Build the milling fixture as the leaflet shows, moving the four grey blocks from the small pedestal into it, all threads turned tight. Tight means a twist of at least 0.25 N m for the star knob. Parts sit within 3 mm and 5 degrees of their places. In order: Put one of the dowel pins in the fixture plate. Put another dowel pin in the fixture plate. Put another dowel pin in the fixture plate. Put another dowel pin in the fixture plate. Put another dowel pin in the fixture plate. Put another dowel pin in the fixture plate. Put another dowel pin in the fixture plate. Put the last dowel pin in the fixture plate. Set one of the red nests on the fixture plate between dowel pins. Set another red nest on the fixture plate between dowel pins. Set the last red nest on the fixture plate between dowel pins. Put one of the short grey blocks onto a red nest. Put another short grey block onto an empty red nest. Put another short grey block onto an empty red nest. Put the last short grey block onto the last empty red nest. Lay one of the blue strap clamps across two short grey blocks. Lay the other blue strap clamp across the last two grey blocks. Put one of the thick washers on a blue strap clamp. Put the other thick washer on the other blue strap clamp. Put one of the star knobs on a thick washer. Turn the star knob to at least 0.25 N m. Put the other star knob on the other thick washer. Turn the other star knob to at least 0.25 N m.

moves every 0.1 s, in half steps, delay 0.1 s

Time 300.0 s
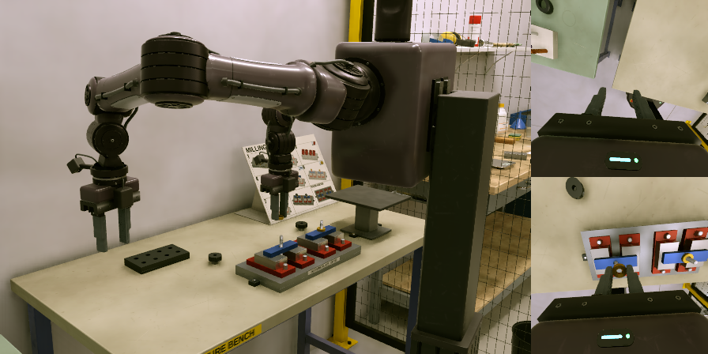C514 R512621613500600500568499573024e568523653 L427599501500600500553500585048e470509445

R504500499
R505510493
R507520484
R510526480
R510526480
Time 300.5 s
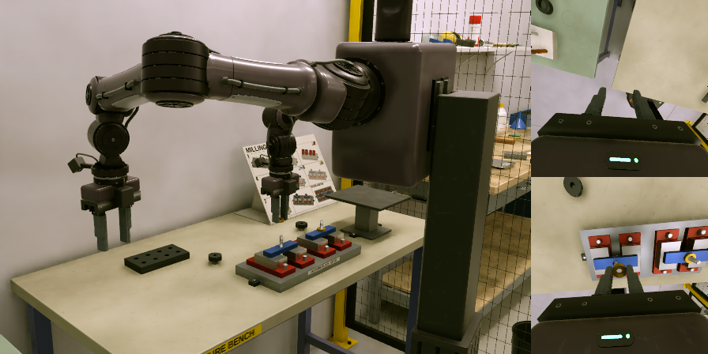C514 R513624611501600500568499573024e566526652 L427599502500600500553500585048e470509445

R508520486498500502500
R506512491
hold
R504500499
hold
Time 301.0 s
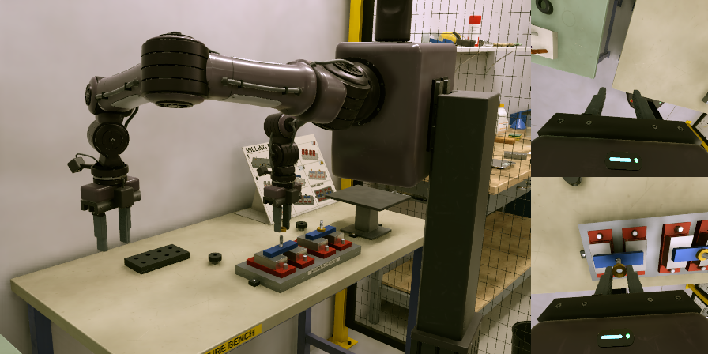C514 R514628609500600500568500573024e566528652 L427599502500600500553500585048e470509445

hold
R502502500
R502506500
R502510500
R502510500502500500500
R502510500
